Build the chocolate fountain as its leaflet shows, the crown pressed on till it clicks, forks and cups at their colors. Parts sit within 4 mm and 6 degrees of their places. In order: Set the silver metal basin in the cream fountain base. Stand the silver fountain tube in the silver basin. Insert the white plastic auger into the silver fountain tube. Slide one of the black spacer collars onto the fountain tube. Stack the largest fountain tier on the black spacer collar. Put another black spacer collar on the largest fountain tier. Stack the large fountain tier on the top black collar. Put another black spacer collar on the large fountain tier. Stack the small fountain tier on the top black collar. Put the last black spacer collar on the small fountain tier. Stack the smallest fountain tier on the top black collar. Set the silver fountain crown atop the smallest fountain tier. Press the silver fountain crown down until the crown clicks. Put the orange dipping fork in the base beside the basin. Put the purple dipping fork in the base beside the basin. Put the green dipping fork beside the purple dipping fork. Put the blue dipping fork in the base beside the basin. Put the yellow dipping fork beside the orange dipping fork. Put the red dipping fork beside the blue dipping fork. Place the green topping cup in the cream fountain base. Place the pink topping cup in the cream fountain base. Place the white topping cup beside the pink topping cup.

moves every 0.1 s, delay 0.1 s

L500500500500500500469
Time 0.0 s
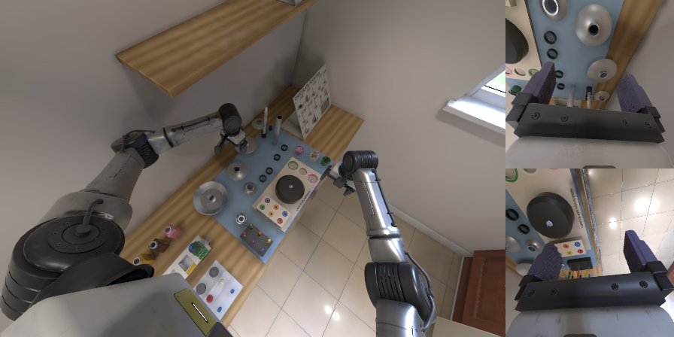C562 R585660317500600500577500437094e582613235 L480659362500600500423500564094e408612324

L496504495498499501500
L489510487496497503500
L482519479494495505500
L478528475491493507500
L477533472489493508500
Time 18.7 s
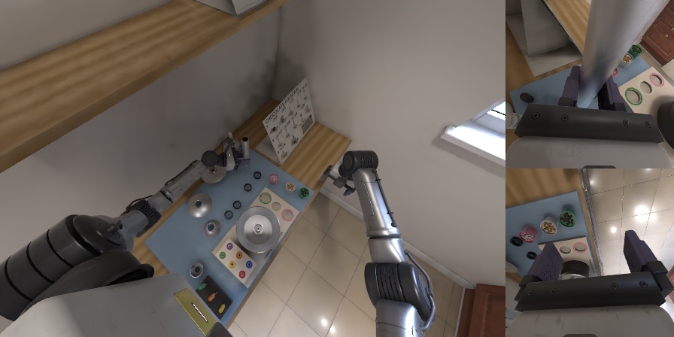C562 R582662316500600500576500435094e578615234 L494672354592531523525500403029e400650280

L509484450500507499500
L509487449500507499500
L509490448500507499500
L510491448500507500500
L510494448499507500500
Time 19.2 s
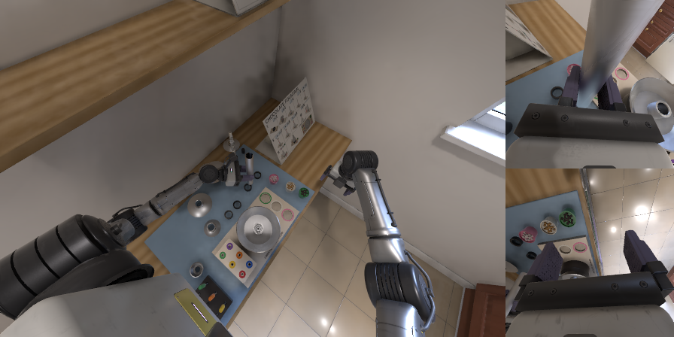C562 R582662316500600500576500435094e578615234 L499664327594531512512500401029e391649271

L509495448499507500500
L509497447500507500500
L509498447500507499500
L509499448500507499500
L509500449500507500500
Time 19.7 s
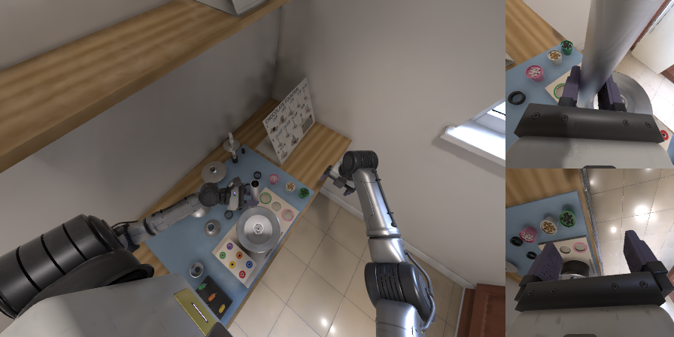C562 R582662316500600500576500435094e578615234 L504662299595531500500500400029e388650259

L508500455500506500500
L506500465499505500500
L503501478
L501500491500501500500
hold
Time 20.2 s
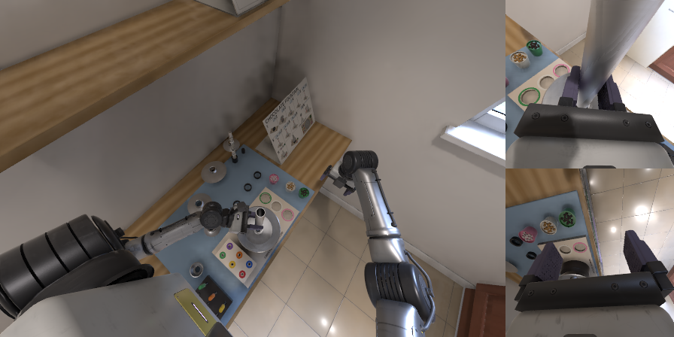C562 R582662316500600500576500435094e578615234 L507662278595531491491499400029e389651248

hold
L500508501
L501517501
L500520501
L500519501e497498508
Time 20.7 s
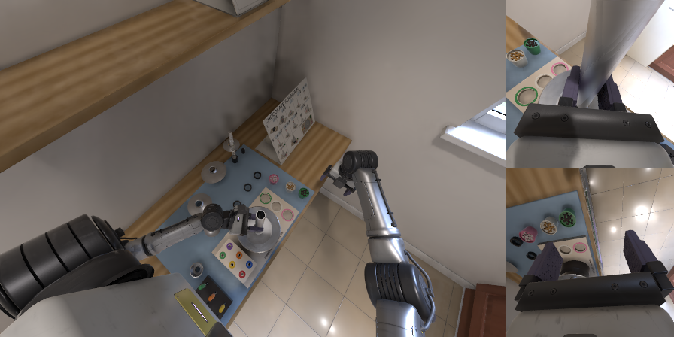C562 R582662316500600500576500435094e578615234 L507666277595531491490500400029e389651249

L500517500e498499508
L500514500e499500505
L500508500e500500502
R500500500 Le500499500
hold
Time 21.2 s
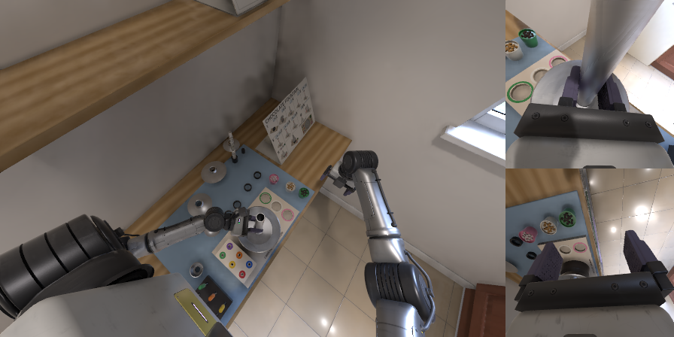C562 R582662316500600500576500435094e578615234 L507674277595531491490500400029e388651251

hold
L499500500500500500513
hold
hold
hold
hold
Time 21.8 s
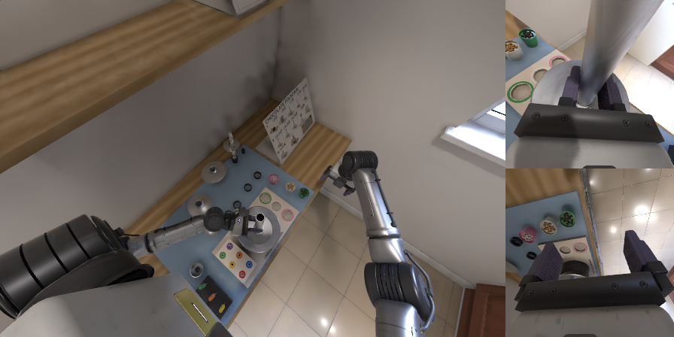C562 R582662316500600500576500435094e578615234 L507674278595531491490500400032e388651251

hold
L499499500
L490494501
L480489502
L474486502
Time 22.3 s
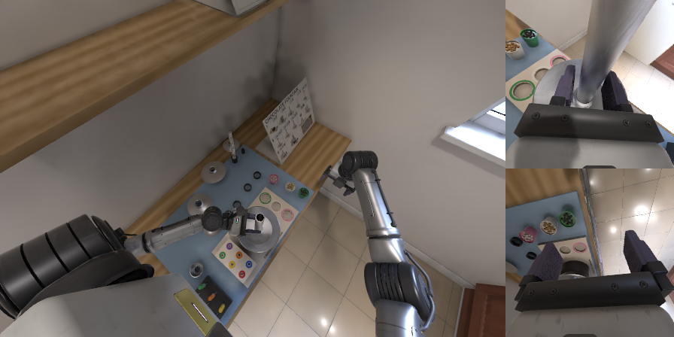C562 R582662316500600500576500435094e578615234 L504672278595531491490500400042e386650252

L475486503
L481485508500499500500
L486484516500497501500
L487480528500494502500
L485478538500492503500
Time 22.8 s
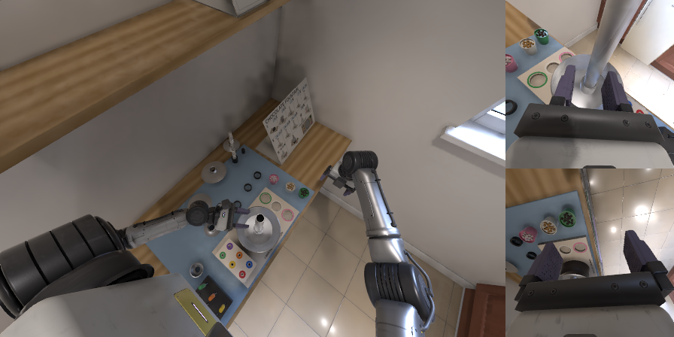C562 R582662316500600500576500435094e578615234 L494664283595532494494500400042e375642254

L486478545500491503500
L488480549500491503500
L489482551500491503500
L490484552500491503500
L491486552500491503500
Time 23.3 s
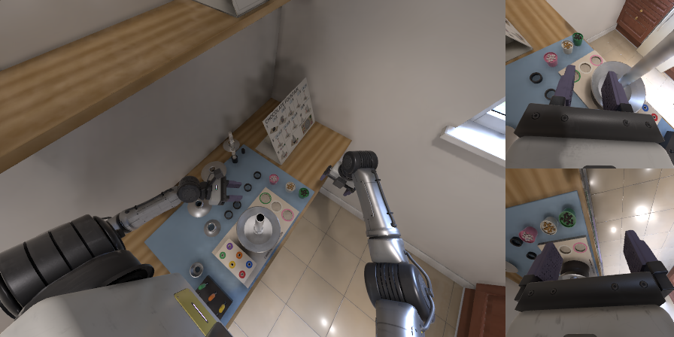C562 R582662316500600500576500435094e578615234 L487653309592537509510500400042e374640261

L492487552500491503500
L492488553500491503500
L492489554499491503500
L492490554499491503500
L492491553500491503500
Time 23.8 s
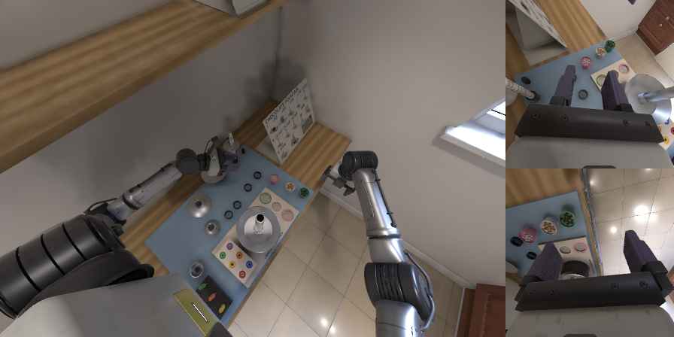C562 R582662316500600500576500435094e578615234 L482646337587543523526499403042e378640275

L492493553500491503500
L493494554499491503500
L492494554499491503500e512493530
L492496550499491503500e511492528
L493498541499493503500e511494522
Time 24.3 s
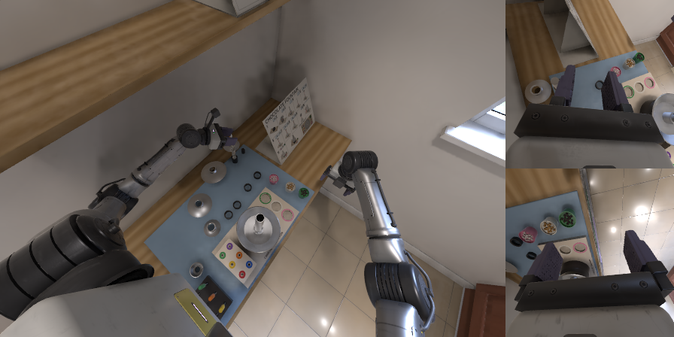C562 R582662316500600500576500435094e578615234 L478643366580548536541500409042e385637290

L495499529499495502500e509496515
L497500515
L498500505
hold
hold
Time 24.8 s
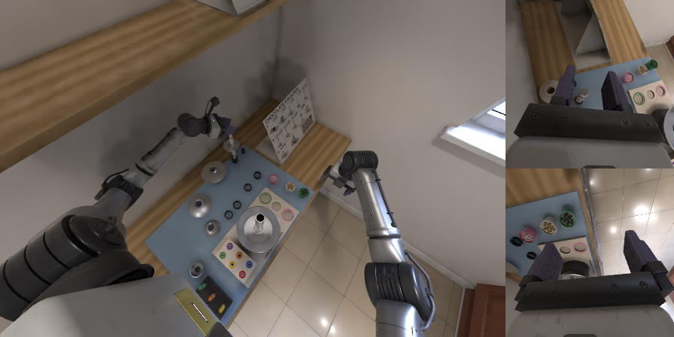C562 R582662316500600500576500435094e578615234 L476642377577550540547500411042e388635298

L499510500
L498519500
L499522500
L500518500
L500511500
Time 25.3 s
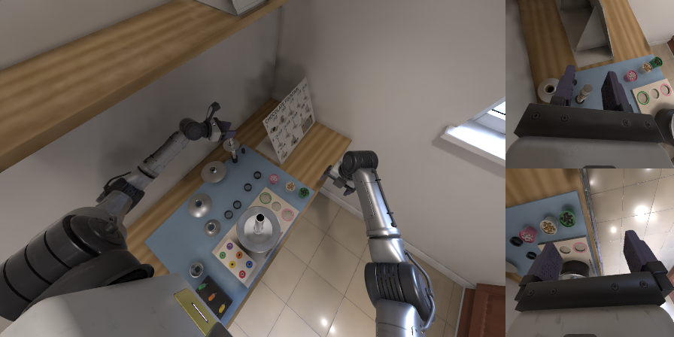C562 R582662316500600500576500435094e578615234 L476649377577550540547500412042e389637296

hold
hold
hold
L500500500500499500460
L500500500500499500460
L500500500500500500460
